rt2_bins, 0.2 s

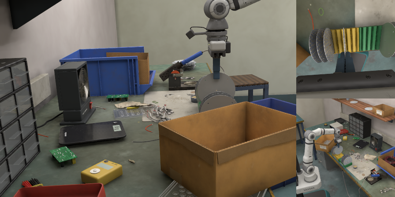R 474 208 941, 1 -1 -100, 30 -95 1, 1. Camera 250 1390 1201, 36 -89 -27, -93 -36 -5

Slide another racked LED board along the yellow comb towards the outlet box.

0 139 93 129 128 128 128 254
